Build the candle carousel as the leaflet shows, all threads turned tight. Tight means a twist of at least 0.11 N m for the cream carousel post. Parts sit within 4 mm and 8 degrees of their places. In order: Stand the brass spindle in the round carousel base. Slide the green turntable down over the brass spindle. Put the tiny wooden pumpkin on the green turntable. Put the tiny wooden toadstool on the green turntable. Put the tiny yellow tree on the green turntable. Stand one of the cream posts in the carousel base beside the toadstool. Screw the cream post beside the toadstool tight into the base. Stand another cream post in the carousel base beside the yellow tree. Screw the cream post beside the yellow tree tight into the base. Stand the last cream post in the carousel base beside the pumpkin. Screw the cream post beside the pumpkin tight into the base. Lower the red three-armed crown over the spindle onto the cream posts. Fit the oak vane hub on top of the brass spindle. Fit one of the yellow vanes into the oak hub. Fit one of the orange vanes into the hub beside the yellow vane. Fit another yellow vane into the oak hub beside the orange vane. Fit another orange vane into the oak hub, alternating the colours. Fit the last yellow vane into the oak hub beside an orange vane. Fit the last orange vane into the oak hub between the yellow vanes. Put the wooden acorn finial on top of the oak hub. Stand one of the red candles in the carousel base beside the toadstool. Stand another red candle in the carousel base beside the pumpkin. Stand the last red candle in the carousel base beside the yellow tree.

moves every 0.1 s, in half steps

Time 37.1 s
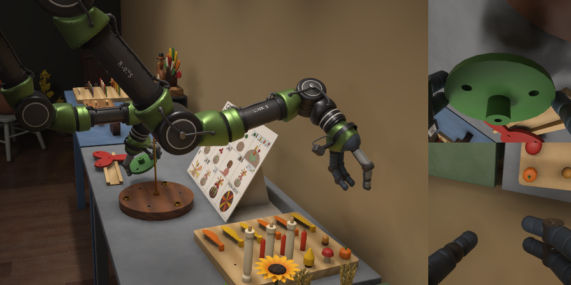C519 R588618516536592485455532584043t500470646i512529646m488530646e479585509 L445657640505581558427543447097t500558646i512445647m488443647e376596578

L533478491492458486500
L535476490492458486500
L535474490490460485500
L532472490490460485500
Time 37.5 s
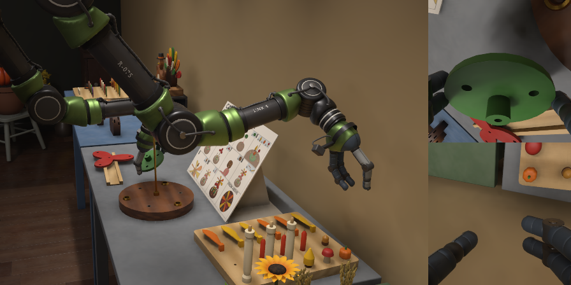C519 R588618516536592485455532584043t500470646i512529646m488530646e479585509 L452653638498584554448545428097t500558646i512445647m488443647e384592582

R497496500 L530470491488458486500
L530468491488458489500
L530466491488458489500
L528464490486460490500
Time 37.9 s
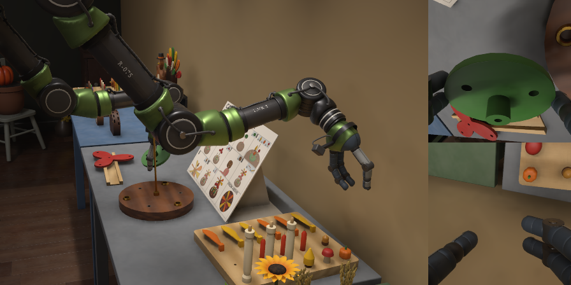C519 R588618516536592484455532584043t500470646i512529646m488530646e479585509 L458647636490588547472542414097t500558646i512445647m488443647e390588586

L526460489485460489500
L525458490485460489500
L525456490483458490500
L524454488484458491500
